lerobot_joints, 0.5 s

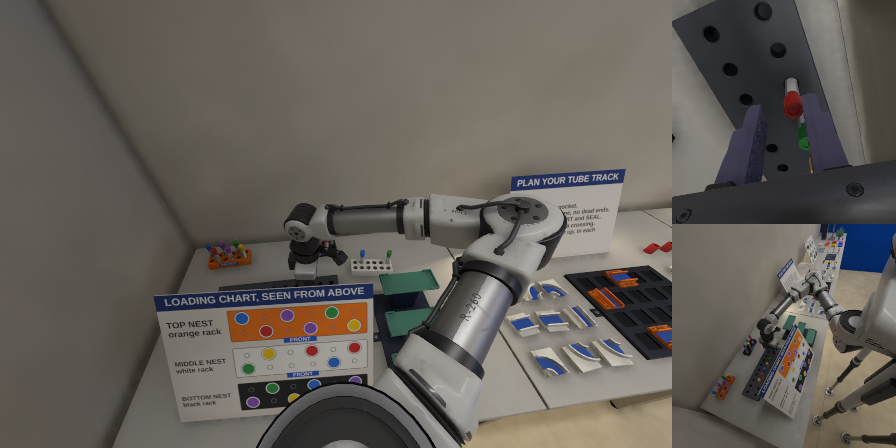R joints 45 105 -100 126 97 -73 -15, 613 113 910, 0 1 -100, -100 -8 0, 28. Torso joints 667. Base. Camera 253 8 1465, 74 7 -67, 9 -100 0
{"j1.pos": 44.8, "j2.pos": 104.6, "j3.pos": -100.0, "j4.pos": 126.0, "j5.pos": 96.5, "j6.pos": -73.0, "j7.pos": -15.5, "grip.pos": 25, "t1.pos": 666.9, "forward.pos": 0.0, "left.pos": 0.0, "turn_left.pos": 0.0}

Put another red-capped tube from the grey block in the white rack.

{"j1.pos": 44.0, "j2.pos": 104.5, "j3.pos": -100.0, "j4.pos": 126.7, "j5.pos": 96.3, "j6.pos": -72.9, "j7.pos": -13.9, "grip.pos": 25, "t1.pos": 666.9, "forward.pos": -0.2, "left.pos": -0.1, "turn_left.pos": 0.0}
